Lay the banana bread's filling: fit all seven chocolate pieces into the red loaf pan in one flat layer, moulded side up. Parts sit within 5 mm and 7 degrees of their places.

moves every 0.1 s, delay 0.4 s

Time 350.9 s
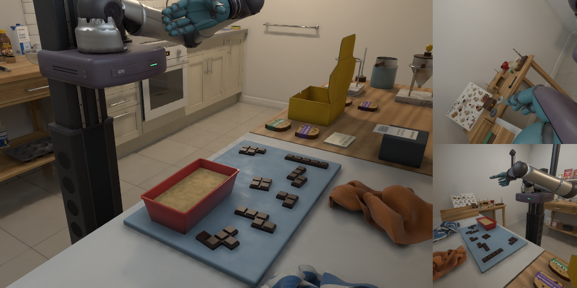C524 R489511442492513401401509509096t515488623i521606624m504606625r487607622l472604602e478533561

hold
Ri499500500m500490500r500497501
Ri497500500m500466493r500476499l501488505
Ri495500500m501445471r501442481l505457504
Ri495500500m502452457r502441455l507438480
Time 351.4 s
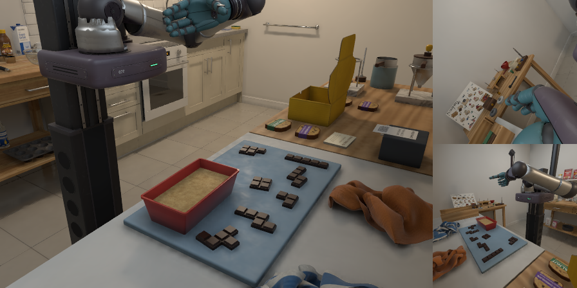C524 R489511441492513401401509509096t515488623i521606624m504606625r487607622l472604602e478533561

Rm501475462r503464451l505451456
Rl503479459
Rm501498493
Rm501499495l500502493
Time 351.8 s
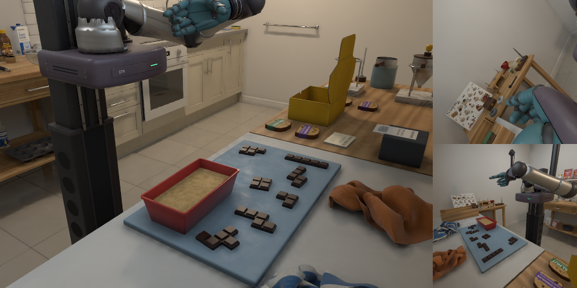C524 R489511441492513401401509509084t515488623i518605624m505569616r487576619l474586608e478533561

R499500499t500503501i500494501r500500495l500501495
R506505499503496499500t500512501i500483498
R515511500507491499500i500484497
R528519502512485498500t500511500i500485488
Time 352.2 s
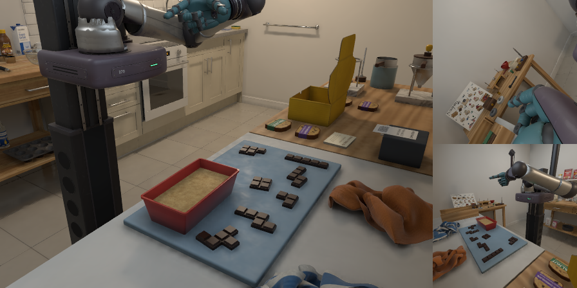C524 R489511441492513401401509509072t515488623i515605624m506544578r490540571l479538564e478533561

R537525505516481498500t500509496i501488485
R543529509518478499500t500511489i500495491
R544530514519477500500t501512483i501497494
R543529519519477501500t500506489
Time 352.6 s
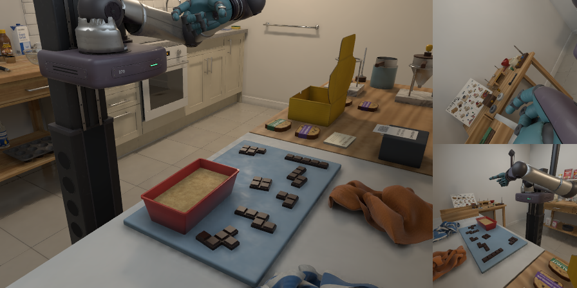C524 R492513441496516401401509506053t515498625i515589623m507543574r490540566l479539559e478532561

R542528523519477502500t500504493
R541528527518477503500t499504499i500496499m500500499
R539527530518477504500t500502498i499500500m499500500
R536526535518477505500
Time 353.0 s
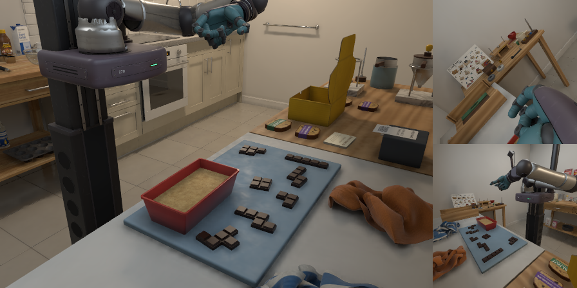C524 R506523444519535408402512484034t516512614i516579609m507543574r490540566l479539559e474523566

R533525538518477506500i500502501
R529524541517476508500
R526523543517477508500m501500500
R521520541515479508500
